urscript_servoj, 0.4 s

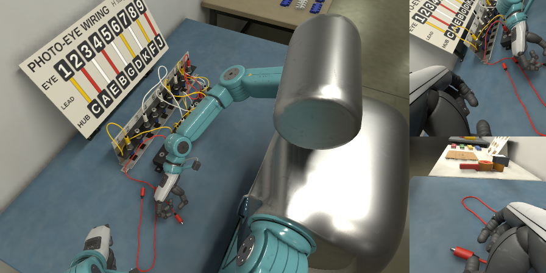R joints 68 14 -97 86 97 -33 3, 343 113 20, -51 26 -82, 45 89 0, 14, tips 17 27 106, 18 67 107, 6 43 74. L joints 25 91 -23 125 97 -51 -14, 387 321 191, 0 0 -100, -70 72 0, 14, tips 17 -26 106, 18 -67 108, 6 -43 74. Torso joints 349. Base. Camera 101 389 909, 27 -54 -80, -90 -44 0
servoj([1.1811, 0.2530, -1.6902, 1.4927, 1.6971, -0.5841, 0.0604]) # right
rq_move(219) # right
set_thumb([0.017, 0.027, 0.106]) # right
set_index([0.018, 0.067, 0.107]) # right
set_middle([0.006, 0.043, 0.074]) # right
servoj([0.4450, 1.5894, -0.4053, 2.1902, 1.6973, -0.8829, -0.2412]) # left
rq_move(218) # left
set_thumb([0.017, -0.026, 0.106]) # left
set_index([0.018, -0.067, 0.108]) # left
set_middle([0.006, -0.043, 0.074]) # left
set_torso([0.349])
set_base([0.000, 0.000, 0.0000])

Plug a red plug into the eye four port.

servoj([1.1385, 0.2304, -1.7169, 1.4744, 1.6456, -0.5385, 0.0839]) # right
servoj([0.4450, 1.5901, -0.4056, 2.1904, 1.6976, -0.8819, -0.2415]) # left
set_thumb([0.017, -0.027, 0.106]) # left
set_index([0.018, -0.067, 0.107]) # left
